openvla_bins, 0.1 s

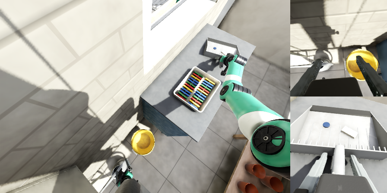R 566 -279 776, 28 -37 89, 93 35 -14, 52. L -156 470 696, -37 3 93, 63 -72 28, 80. Base. Camera 1592, 0 -36 -93

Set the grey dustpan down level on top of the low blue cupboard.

125 131 113 139 131 127 254 128 128 128 128 128 128 255 128 128 128
